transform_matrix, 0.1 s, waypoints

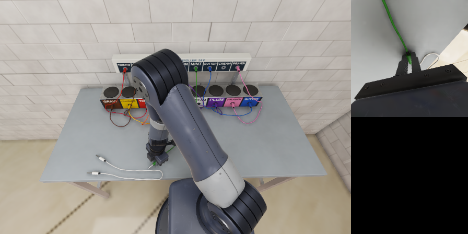R 284 251 793, -11 12 -99, -76 -65 0, 12. Base. Head 0 55. Camera 12 154 1571, 57 0 -82, 0 -100 0
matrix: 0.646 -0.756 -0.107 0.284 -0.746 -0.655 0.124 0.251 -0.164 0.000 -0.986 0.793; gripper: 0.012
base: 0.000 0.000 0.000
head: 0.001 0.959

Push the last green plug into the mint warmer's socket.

matrix: 0.645 -0.757 -0.105 0.285 -0.746 -0.654 0.125 0.251 -0.163 -0.002 -0.987 0.828; gripper: 0.000
head: 0.013 0.960
